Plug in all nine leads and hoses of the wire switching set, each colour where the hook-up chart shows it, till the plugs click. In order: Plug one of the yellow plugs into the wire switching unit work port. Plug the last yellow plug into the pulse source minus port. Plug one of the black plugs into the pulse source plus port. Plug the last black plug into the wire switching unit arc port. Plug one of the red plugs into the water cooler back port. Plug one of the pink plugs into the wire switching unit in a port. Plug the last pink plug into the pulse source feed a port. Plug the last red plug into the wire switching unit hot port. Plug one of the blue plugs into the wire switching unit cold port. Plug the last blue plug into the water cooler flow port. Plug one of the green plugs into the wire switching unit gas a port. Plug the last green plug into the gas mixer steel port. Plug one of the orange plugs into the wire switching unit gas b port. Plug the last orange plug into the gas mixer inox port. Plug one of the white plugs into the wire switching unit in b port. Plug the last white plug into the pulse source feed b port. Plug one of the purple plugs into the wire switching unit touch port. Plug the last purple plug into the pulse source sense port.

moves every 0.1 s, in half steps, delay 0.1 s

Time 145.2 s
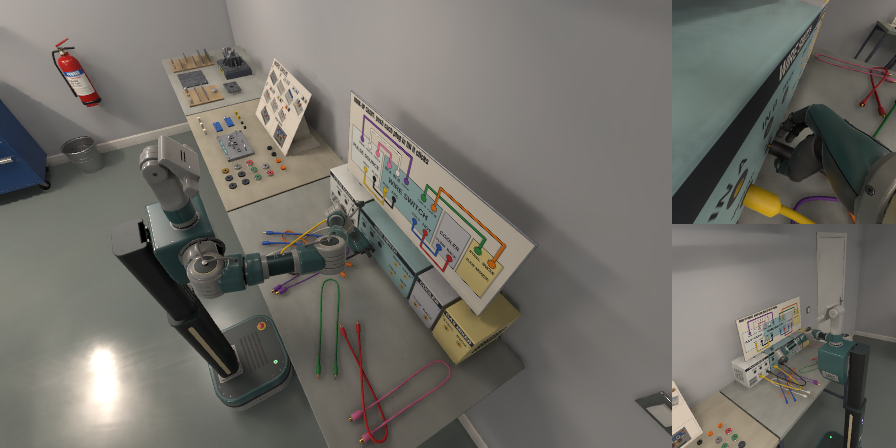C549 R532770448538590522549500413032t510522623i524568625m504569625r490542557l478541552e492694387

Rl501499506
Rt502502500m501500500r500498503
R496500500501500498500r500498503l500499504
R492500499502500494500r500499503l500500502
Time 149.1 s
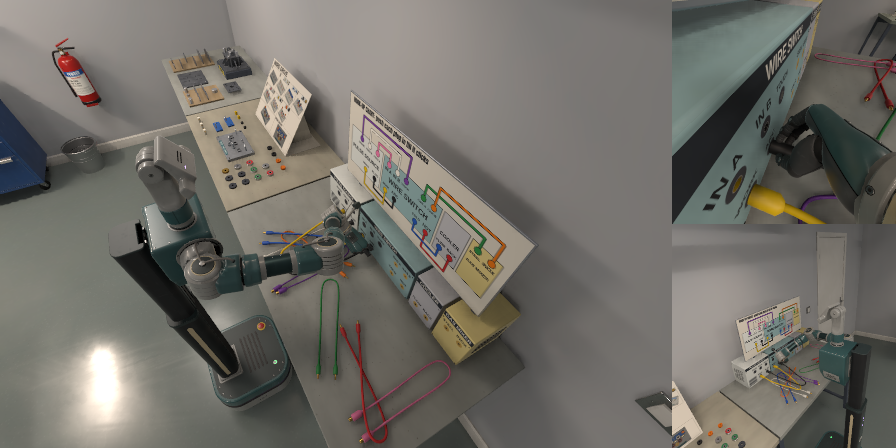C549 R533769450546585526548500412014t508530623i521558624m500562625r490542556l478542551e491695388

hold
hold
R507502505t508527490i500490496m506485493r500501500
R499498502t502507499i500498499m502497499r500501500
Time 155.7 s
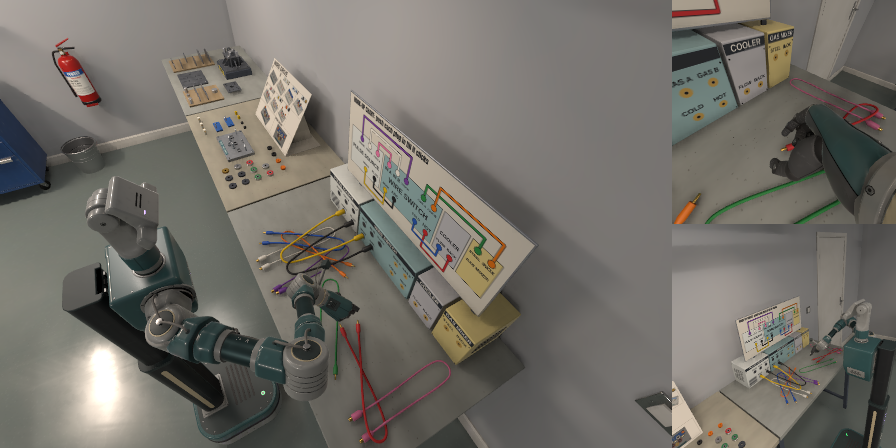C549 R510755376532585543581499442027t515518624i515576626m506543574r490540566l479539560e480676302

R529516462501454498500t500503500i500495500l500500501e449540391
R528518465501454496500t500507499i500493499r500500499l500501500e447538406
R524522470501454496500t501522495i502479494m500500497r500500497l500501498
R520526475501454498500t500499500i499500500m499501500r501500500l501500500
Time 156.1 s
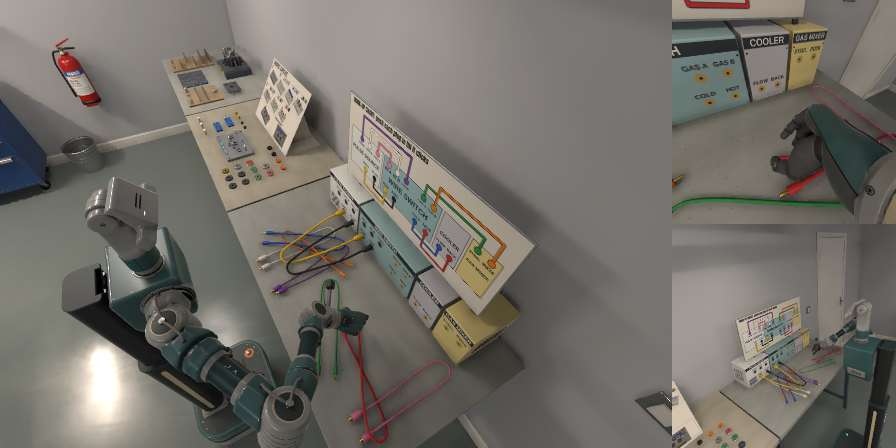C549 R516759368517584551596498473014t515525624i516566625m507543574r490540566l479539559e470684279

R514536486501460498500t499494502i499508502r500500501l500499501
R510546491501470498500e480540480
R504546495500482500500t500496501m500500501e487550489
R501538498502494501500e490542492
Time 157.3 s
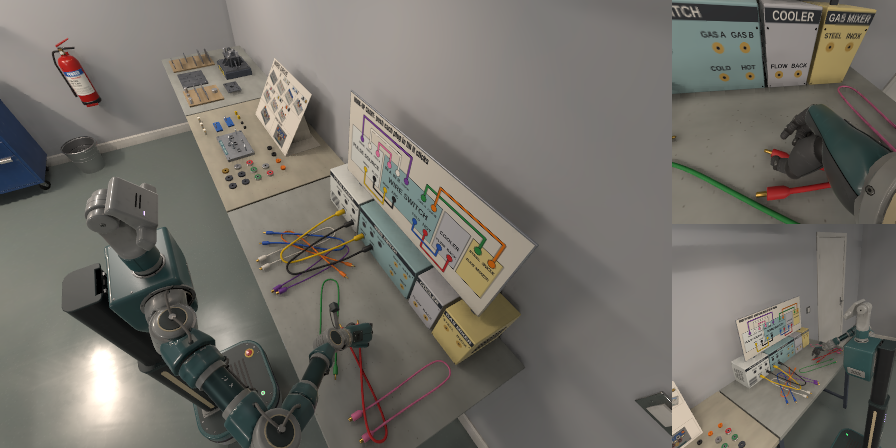C549 R519773365502584555600497501017t515525625i515569626m506544574r490540566l478539560e464696272

R494530500e483550494
R496528500m500500501e484548496
R498524499e485542499
R497514501
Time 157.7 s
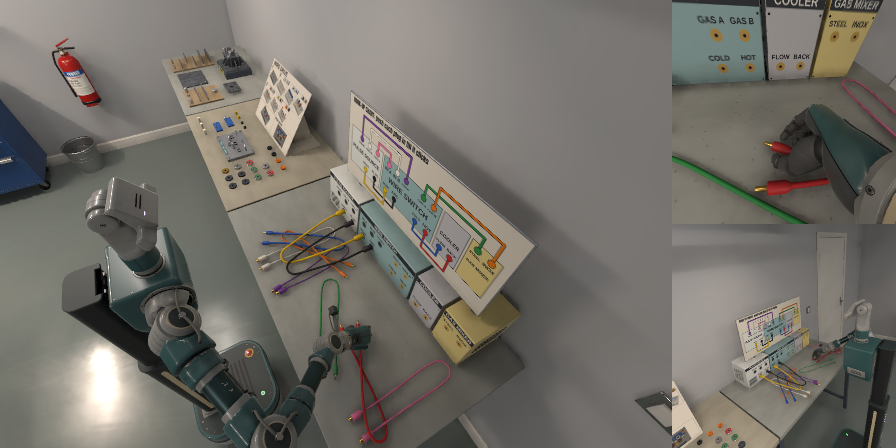C549 R518779365502584554600497501014t515527625i515568626m506543574r490540566l479539560e461705271

hold
Rt499499500
hold
Rt498498500
R497504501
R497506501t498502500i500497500
Rt498504500i500494500
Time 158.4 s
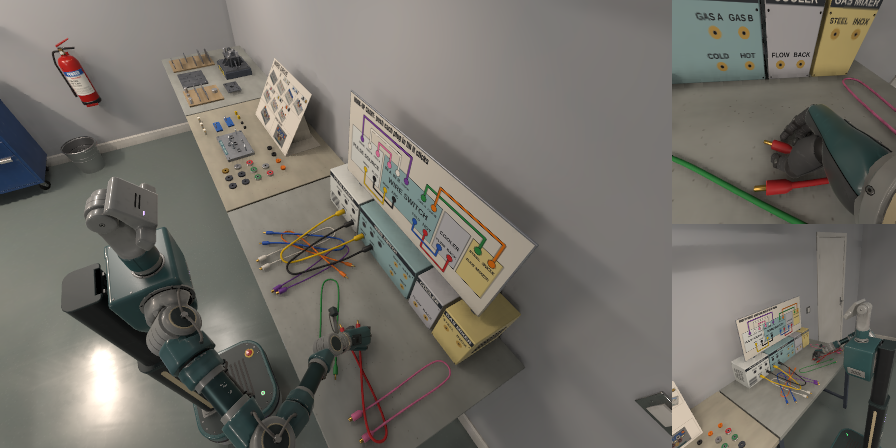C549 R518780365502584555600497502013t516527624i515568626m506543575r490540566l479539560e460708270

hold
Rt498504500i500494500
Rt498504500i500494500
Rt498505500i501494500
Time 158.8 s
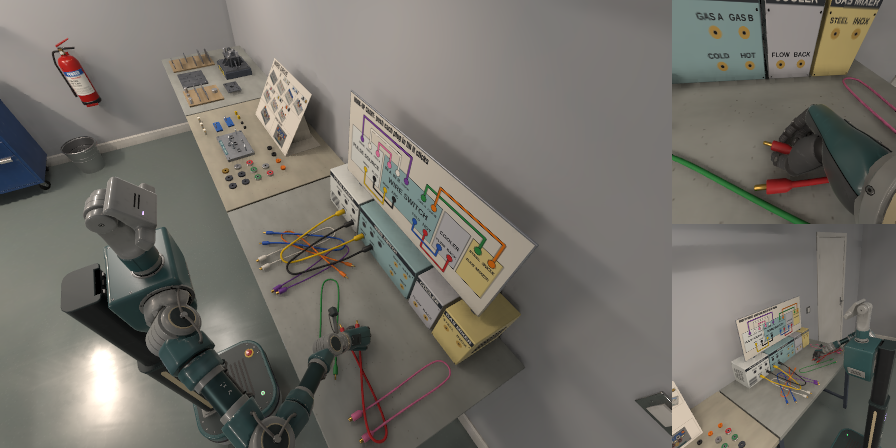C549 R518780365502584555600497502008t517529625i515561626m506543575r490540566l479539560e460708271

Rt498503500i500497500
Rt500516495i503484494m500500498r500500499l500501499
Rt501530487i506470485m500500497r500500497l500500497
Rt503541479i508462476m500500497l501500497
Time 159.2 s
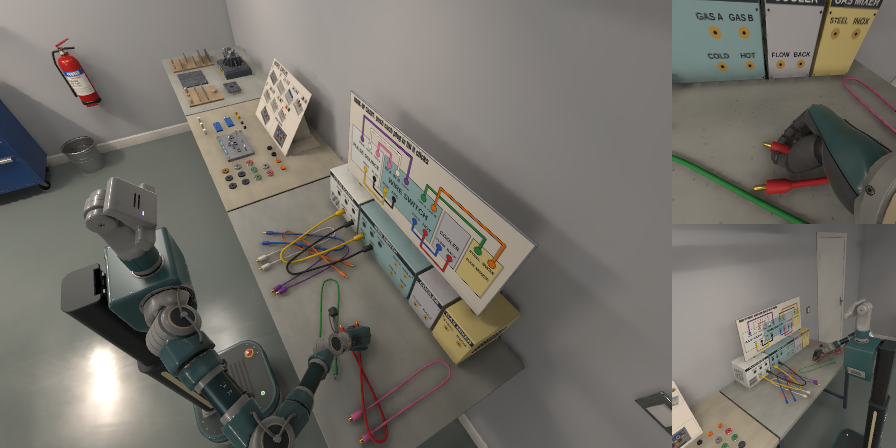C549 R518780365502584555600497502004t518531625i516557626m506544574r490540565l479539559e460708271

Rm500500497r500500497l501500497
Rt503541479i509462476m500500497r500500497l501501497
Rt502540479i508462476m500500497
R497500501m500500497r500500497l500500498
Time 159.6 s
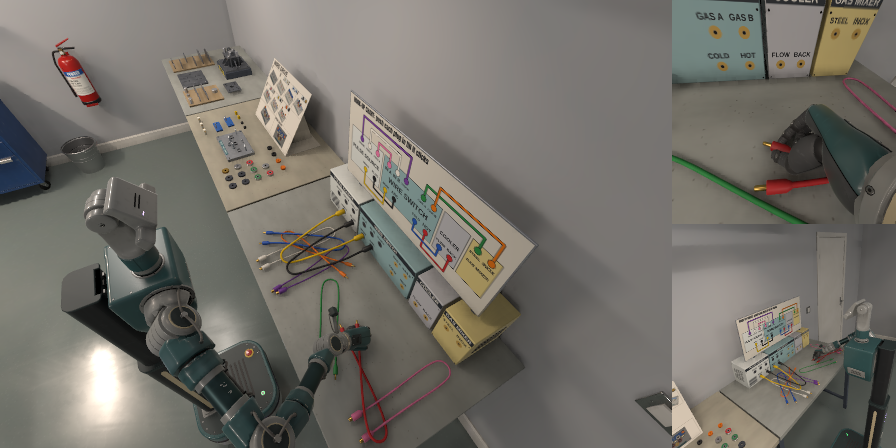C549 R518780365502584555600497502003t518532624i516557625m506544570r490540561l479540555e460708271

R497496501m500500497l500500498
Rm500500497r500501497l500500498
R497496501t503537482i508464479m500500497l500501498
Rt501530487i506470485m500500497r500501498l500501498
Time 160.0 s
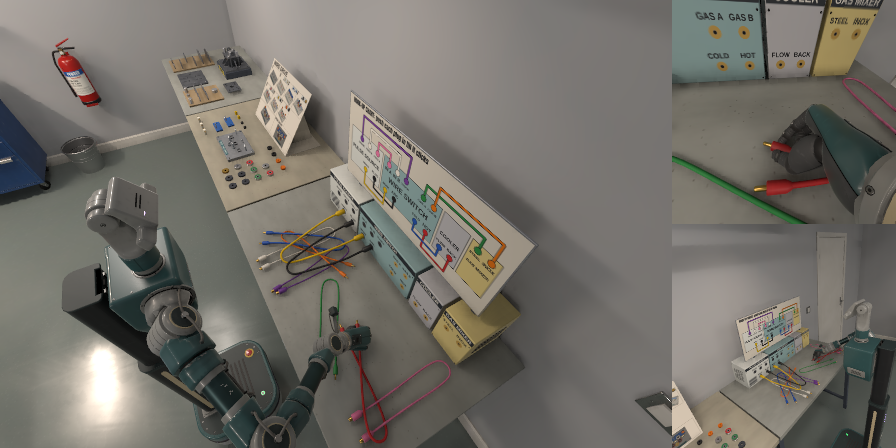C549 R518780365502584555600497501003t517533624i516557626m506544566r490540558l479540553e460708271

Rt500522492i504478490m500500497r500501498l500501498
R497494501t500519494i504480492l500501499
R502478505500504500500t500519493m500501498r499501499
R508460512499508502500r499502499l500501500
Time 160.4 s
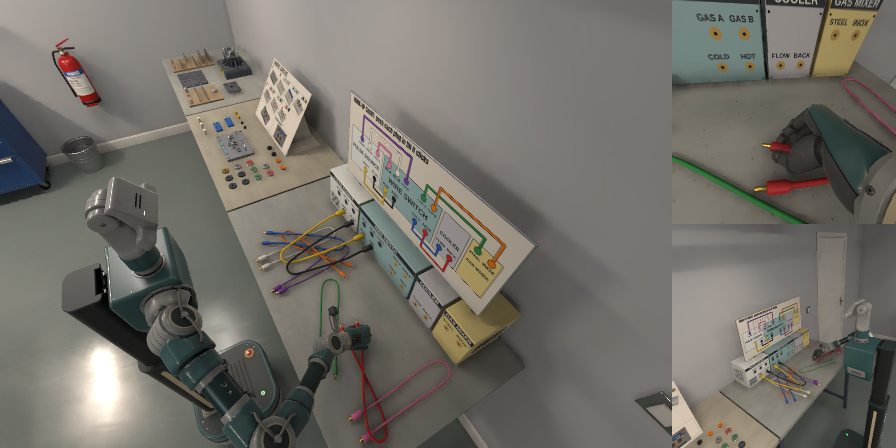C549 R518779365502584555600497501004t516532624i522557626m506544563r490542556l478541551e460707270

R522444527499514502500t503520493i496480491m500501500
R536436541501518503500t506521492i495478489r500501500
R549436552500520504500t509525490i496475487
R555442559500522504500t510529488i499471484
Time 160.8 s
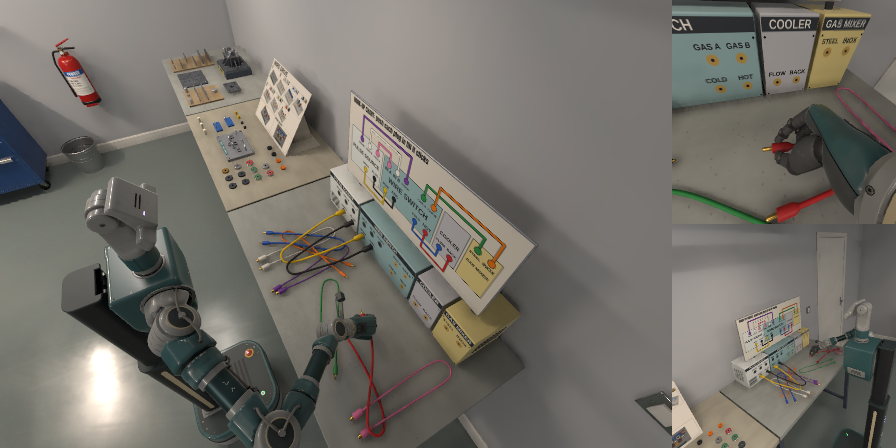C549 R525767371507583555599499490003t513533624i520556626m506545562r490543556l478542551e463706274

R557448564500526504500t510534484i504468482
R559456567500528504500t507528489i504476489m500500499
R555466565500532504500t505527489
R551478559502538507500t504531487i506473487
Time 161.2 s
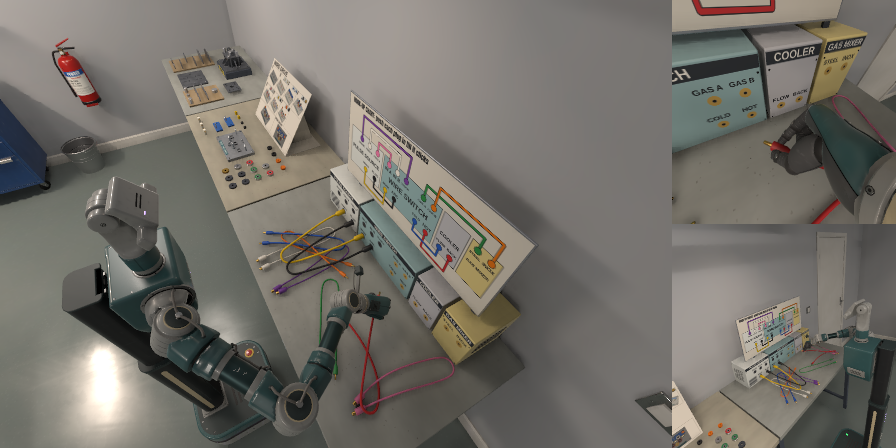C549 R538757385513584553596503471004t519532624i516557626m506545562r490543556l478542551e472708289

R537494544502542507500t503534484i507469483m500500501
R524510526502542505500t502532485i506470484
R516524504502542505500t502528488i506473487
R515534482504542506500t501524491i505477490
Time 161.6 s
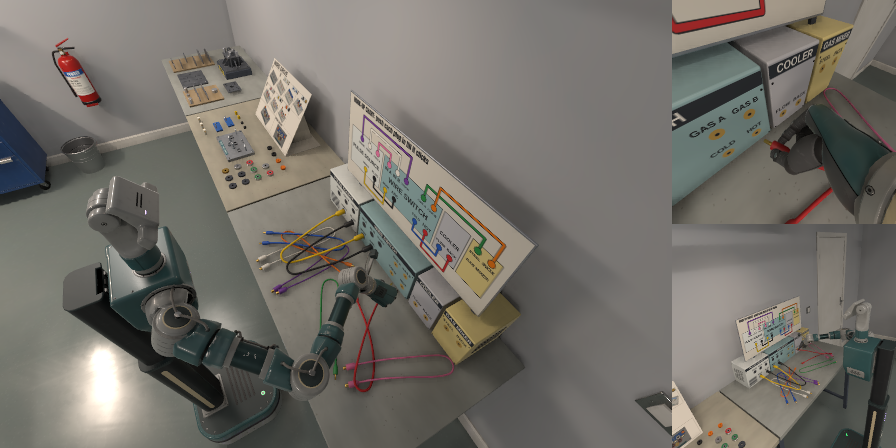C549 R547757392524584549583509445003t520533624i516557626m506545563r490543556l478542551e478711306

R522538457505542504500t500519493i503481492m500500499
R531538439505540504500
R542534428505536504500
R549530426505532504500
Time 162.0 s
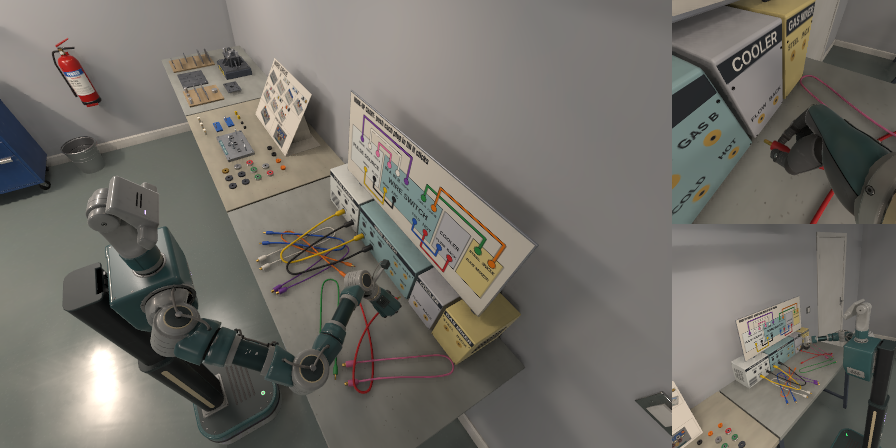C549 R553765382535583544562514423004t520532624i516558626m507545562r490543556l478542551e478715310

R556524429503526503500
R561518439501520503500
R553508462502512501500t499521493i504478491m500500501
R539504480t500525490i505474488
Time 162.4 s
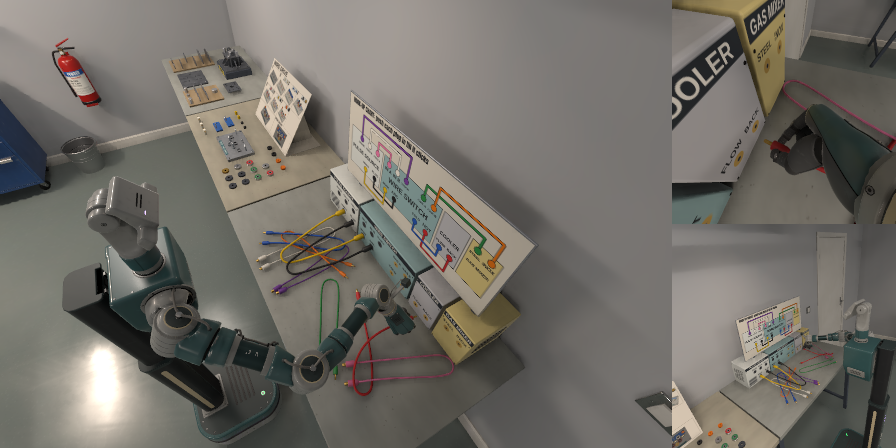C549 R566771368540583539548517414004t520532624i516557626m507545562r490543556l478542551e478715311

R520500492t500529488i506471485
R507496498t501528489
Rt500524491i504476489
R497498501t500520493i504481492
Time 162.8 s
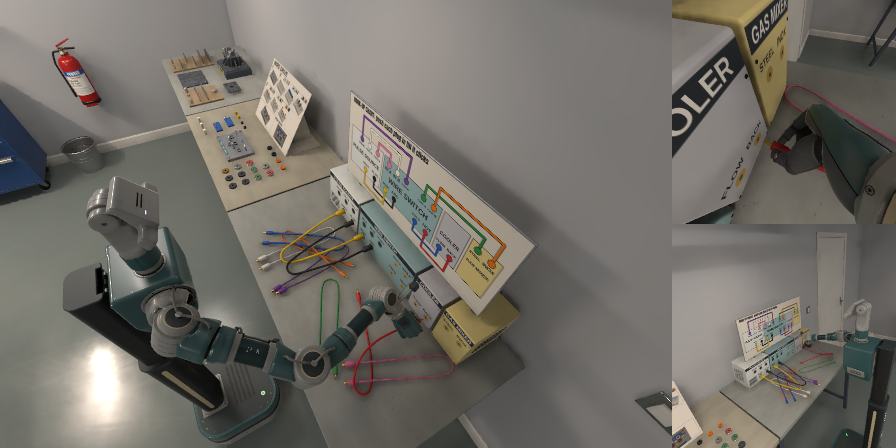C549 R571771366541583539547518414004t519532624i516557626m507545563r490543556l478542551e478715313

hold
Rt499520493
Rt501520493i497479491
hold
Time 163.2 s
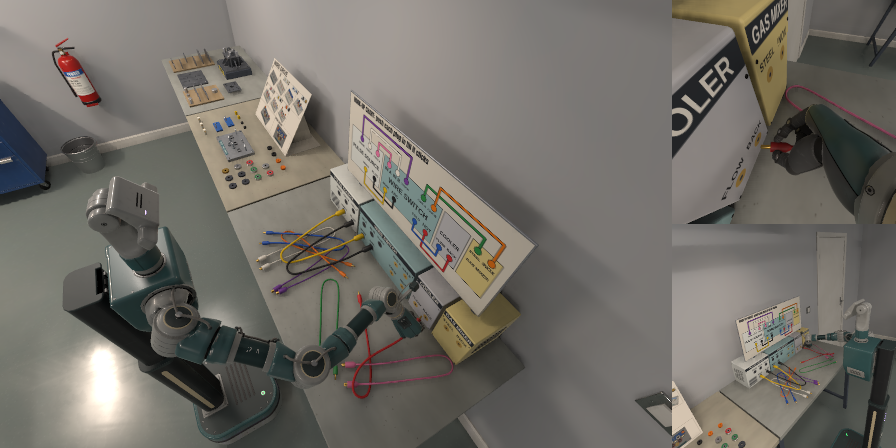C549 R571771366541583539547518414003t515533624i524556626m507545563r490543556l478542551e478715314

Rt507520493
Rt506520493i503480492
hold
hold
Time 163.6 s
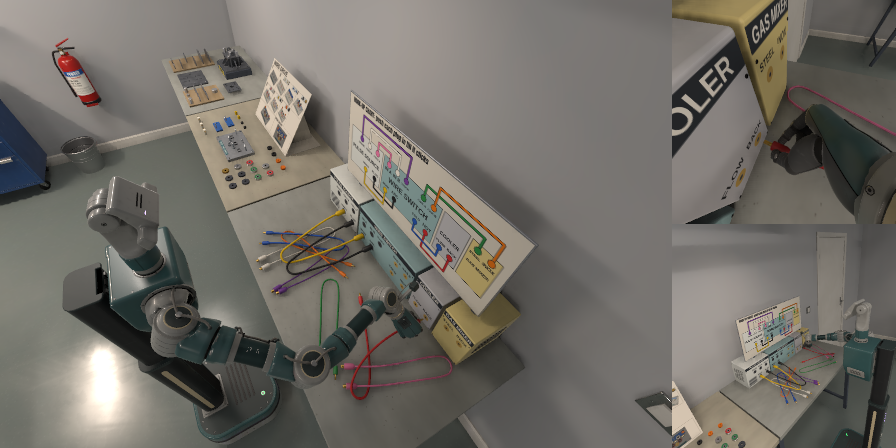C549 R571771366541583539547518414004t519532624i516557626m507545563r490543556l478542551e478715314

hold
R497496501500502500500t501520493
R497496501497508503500
R497496501495512509500
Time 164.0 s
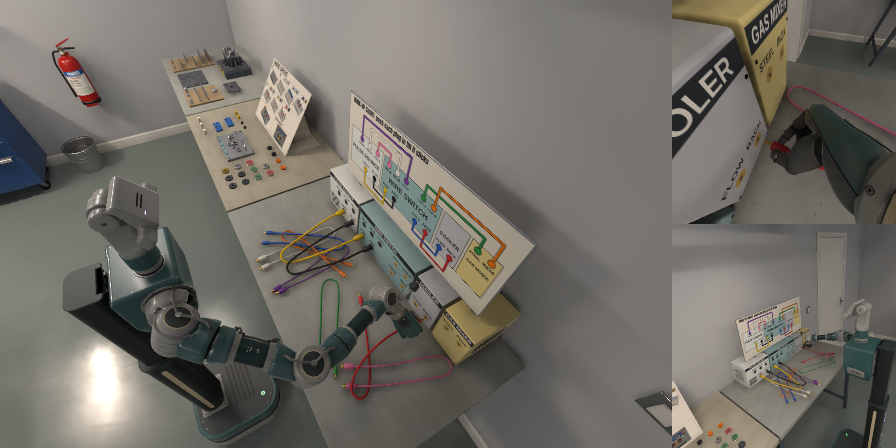C549 R571771366541583538546518413004t519532624i516557626m507545563r490543556l478542551e478715314

R499498504493516512500
R499498502491520514500
R499496504491518512500
R497496503495514509500
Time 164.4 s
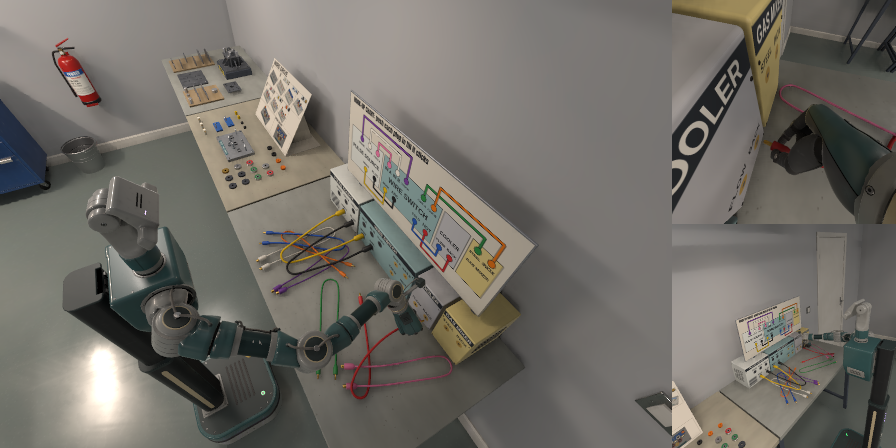C549 R571771366538588529533516407004t519532624i516557626m507545563r490543556l478542551e480714323

R498498499498508506500t500519494
R498498499499504502500
hold
hold
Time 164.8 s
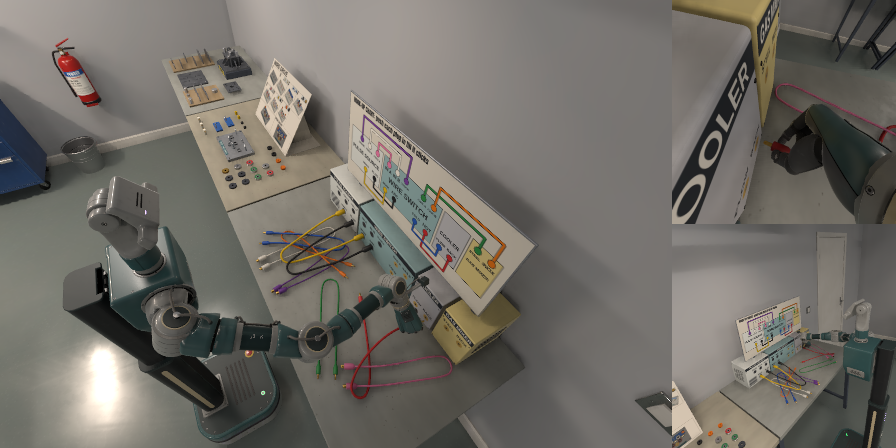C549 R571771366536590526528516405004t518532624i516557626m507545563r490543556l478542551e480712328

hold
hold
hold
hold
